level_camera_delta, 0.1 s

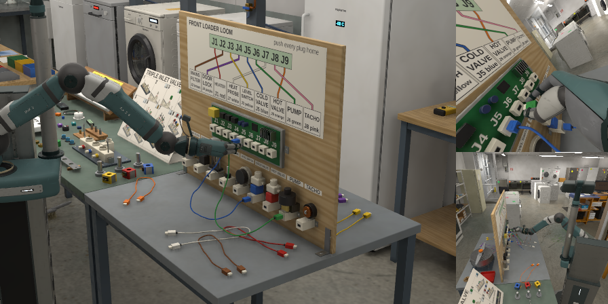R 26 737 2174, 76 15 63, 63 6 -78, 4, tips 9 32 124, 18 57 126, 6 45 62. Base. Camera 995, 0 33 94, 100 1 0

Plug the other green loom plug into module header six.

R494500497500500500496t507520494i502479492m500500500 B500500500
